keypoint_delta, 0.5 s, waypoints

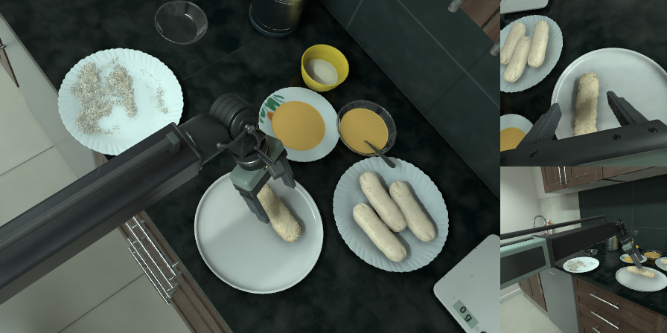R 236 1044 383, 46 85 -24, -58 9 -81, 82. Camera 2030, 16 91 39, 99 -17 0

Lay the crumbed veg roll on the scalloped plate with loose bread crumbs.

R501558500498500500498500500
